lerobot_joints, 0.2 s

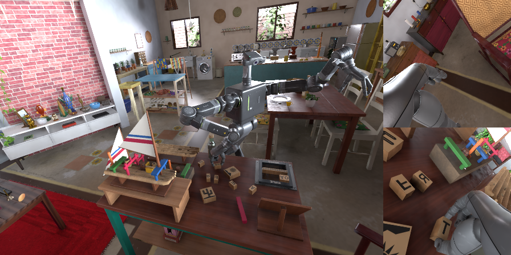R joints 59 95 -86 133 60 -105 161, 185 -485 967, -1 -2 -100, -48 -87 3, 23, tips 15 19 124, 15 71 125, 6 43 73, -10 40 65, -21 39 59. L joints 97 27 -46 74 55 -108 31, 567 206 1343, 0 0 -100, -100 0 0, 96, tips 15 12 123, 21 -106 124, 4 -106 125, -13 -107 122, -28 -104 102. Torso joints 387. Base. Camera 891 -1081 1710, -76 47 -45, 56 82 -10
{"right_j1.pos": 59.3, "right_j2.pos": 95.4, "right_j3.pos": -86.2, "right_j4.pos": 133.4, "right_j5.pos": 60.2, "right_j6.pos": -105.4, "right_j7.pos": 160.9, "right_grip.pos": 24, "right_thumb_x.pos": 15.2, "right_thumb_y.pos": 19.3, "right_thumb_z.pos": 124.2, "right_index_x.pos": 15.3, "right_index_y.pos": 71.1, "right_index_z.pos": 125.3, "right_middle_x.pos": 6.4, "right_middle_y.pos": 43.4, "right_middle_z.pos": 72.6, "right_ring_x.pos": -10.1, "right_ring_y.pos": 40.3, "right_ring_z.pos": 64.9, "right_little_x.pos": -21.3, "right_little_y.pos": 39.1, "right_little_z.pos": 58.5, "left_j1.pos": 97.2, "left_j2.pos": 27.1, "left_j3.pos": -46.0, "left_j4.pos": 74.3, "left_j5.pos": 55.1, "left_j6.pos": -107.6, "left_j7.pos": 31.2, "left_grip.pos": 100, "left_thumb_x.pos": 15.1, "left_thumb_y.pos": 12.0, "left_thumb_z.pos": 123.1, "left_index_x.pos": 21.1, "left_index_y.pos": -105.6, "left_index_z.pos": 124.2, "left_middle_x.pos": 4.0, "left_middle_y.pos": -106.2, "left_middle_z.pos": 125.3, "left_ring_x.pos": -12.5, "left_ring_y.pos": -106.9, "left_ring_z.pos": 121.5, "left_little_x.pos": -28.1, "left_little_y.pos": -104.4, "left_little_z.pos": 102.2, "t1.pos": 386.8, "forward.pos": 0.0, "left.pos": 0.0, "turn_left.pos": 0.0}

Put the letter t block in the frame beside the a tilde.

{"right_j1.pos": 61.3, "right_j2.pos": 95.4, "right_j3.pos": -83.2, "right_j4.pos": 133.7, "right_j5.pos": 61.9, "right_j6.pos": -108.3, "right_j7.pos": 157.4, "right_grip.pos": 8, "right_thumb_x.pos": 16.2, "right_thumb_y.pos": 27.7, "right_thumb_z.pos": 123.3, "right_index_x.pos": 16.2, "right_index_y.pos": 62.6, "right_index_z.pos": 124.4, "right_middle_x.pos": 6.3, "right_middle_y.pos": 43.4, "right_middle_z.pos": 70.1, "right_ring_x.pos": -9.7, "right_ring_y.pos": 40.3, "right_ring_z.pos": 62.7, "right_little_x.pos": -20.2, "right_little_y.pos": 39.0, "right_little_z.pos": 56.4, "left_j1.pos": 97.2, "left_j2.pos": 27.1, "left_j3.pos": -46.1, "left_j4.pos": 74.3, "left_j5.pos": 55.1, "left_j6.pos": -107.6, "left_j7.pos": 31.2, "left_grip.pos": 100, "left_thumb_x.pos": 15.1, "left_thumb_y.pos": 12.0, "left_thumb_z.pos": 123.1, "left_index_x.pos": 21.1, "left_index_y.pos": -105.6, "left_index_z.pos": 124.2, "left_middle_x.pos": 4.0, "left_middle_y.pos": -106.2, "left_middle_z.pos": 125.3, "left_ring_x.pos": -12.5, "left_ring_y.pos": -106.9, "left_ring_z.pos": 121.5, "left_little_x.pos": -28.1, "left_little_y.pos": -104.4, "left_little_z.pos": 102.2, "t1.pos": 386.8, "forward.pos": -0.1, "left.pos": -0.1, "turn_left.pos": 0.0}
